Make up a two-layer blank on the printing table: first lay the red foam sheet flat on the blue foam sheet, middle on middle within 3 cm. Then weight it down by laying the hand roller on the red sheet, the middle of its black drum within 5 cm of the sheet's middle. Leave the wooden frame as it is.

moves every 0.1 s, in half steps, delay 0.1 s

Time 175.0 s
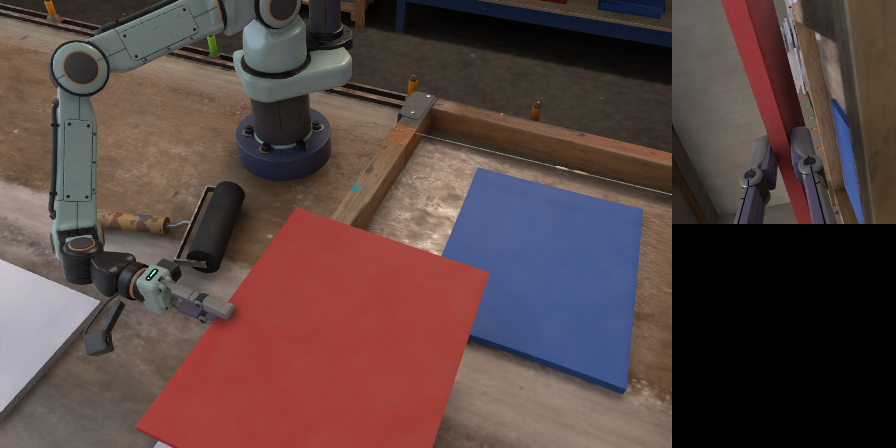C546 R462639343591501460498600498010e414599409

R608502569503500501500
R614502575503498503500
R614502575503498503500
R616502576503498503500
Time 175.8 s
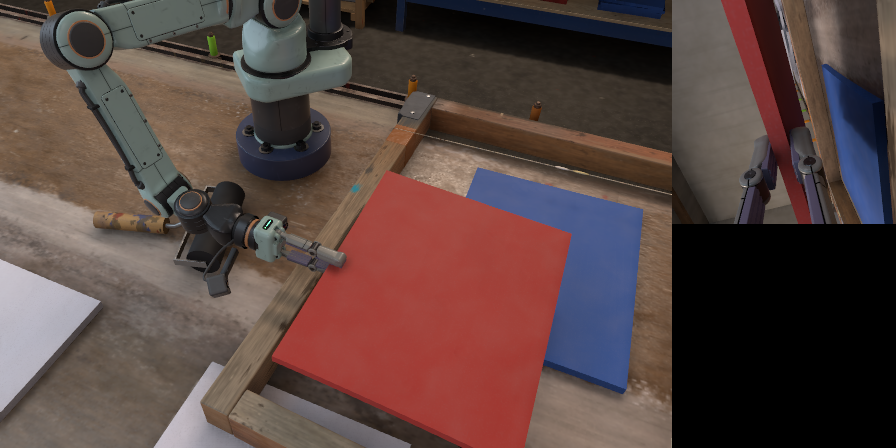C546 R496639364591505459495600501010e420585402

R616502575503498503500
R616502575
R616502576503498501500
R611506574503500503500
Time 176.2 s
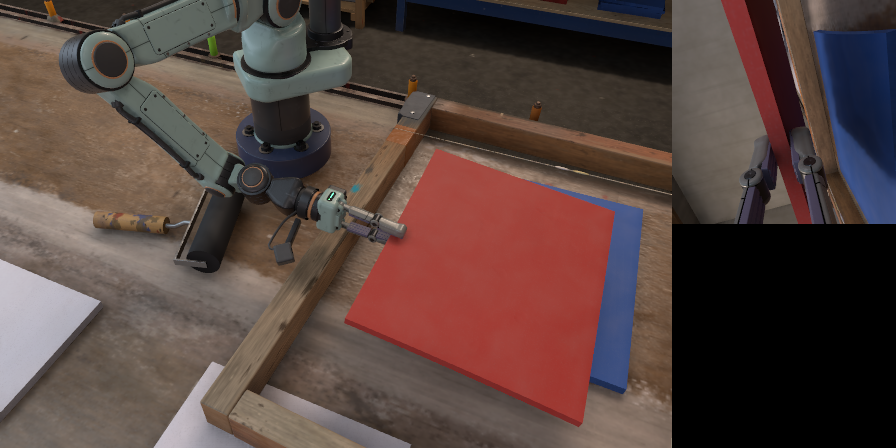C546 R516640376591508459492600503010e428590395

R602520564505500509500
R585536551509498514500
R556546531509498514500
R530546514506498513500
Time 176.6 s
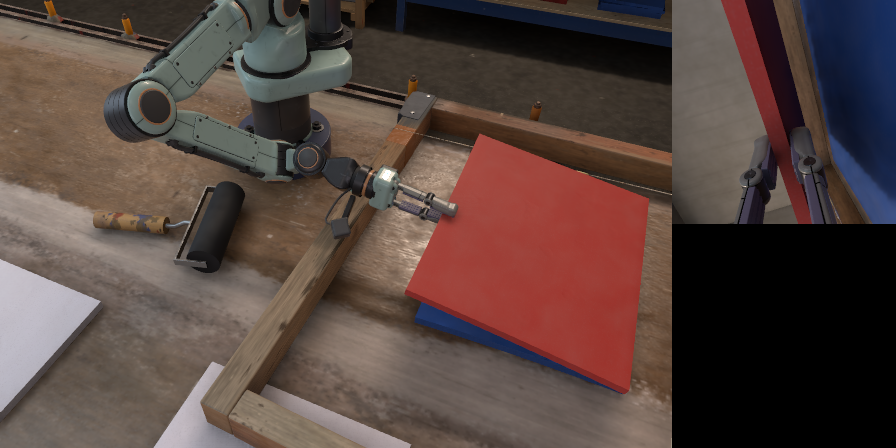C546 R534643387590514459487599506010e439602388

R509540503506500513500
R502538499508500518527
R500538500510500524500
R497536499510500526500
